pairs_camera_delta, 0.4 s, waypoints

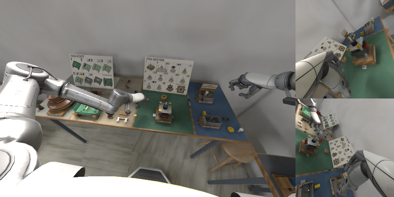R 447 -31 498, 11 44 89, -59 -69 42, 12, tips 16 30 123, 18 71 124, 6 47 80, -11 43 71. L -42 51 710, 8 50 86, -83 51 -21, 16, tips 16 -28 122, 18 -74 124, 7 -47 80, -11 -44 71. Base. Head 7 49. Camera 683, 0 -66 -75

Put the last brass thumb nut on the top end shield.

R: position x=+0 y=+0 z=+0 thumb thumb_x=+0 thumb_y=+0 thumb_z=+0 index index_x=+1 index_y=+0 index_z=+0 middle middle_x=+0 middle_y=+0 middle_z=+0 ring ring_x=+0 ring_y=+0 ring_z=+0 | L: position x=-72 y=+52 z=+40 rotation rx=-11.6 ry=-14.5 rz=-12.9 grip=+1 thumb thumb_x=-1 thumb_y=+0 thumb_z=+0 index index_x=-1 index_y=+0 index_z=+0 middle middle_x=+0 middle_y=+0 middle_z=+0 ring ring_x=+0 ring_y=+0 ring_z=+0 | base forward=+0 left=+0 turn_left=+0.0
